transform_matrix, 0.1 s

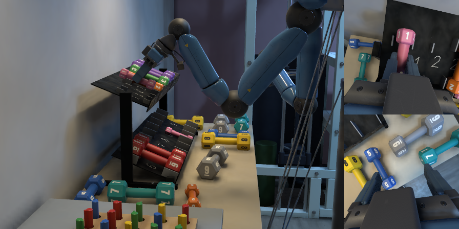R 369 -402 213, 47 -10 -88, -20 -98 0, 94. L 626 321 382, 65 11 -76, 17 -99 0, 21. Base. Camera 14 1806 587, 30 -93 -21, -95 -31 0
right matrix: 0.860 -0.202 0.469 0.369 -0.177 -0.979 -0.098 -0.402 0.479 0.002 -0.878 0.213; gripper: 0.094
left matrix: 0.745 0.167 0.646 0.626 0.126 -0.986 0.109 0.321 0.655 0.001 -0.755 0.382; gripper: 0.021
base: 0.000 0.000 0.000

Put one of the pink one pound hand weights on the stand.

right matrix: 0.860 -0.202 0.469 0.369 -0.177 -0.979 -0.098 -0.402 0.479 0.001 -0.878 0.213
left matrix: 0.739 0.167 0.653 0.626 0.124 -0.986 0.111 0.321 0.662 -0.001 -0.750 0.384; gripper: 0.000
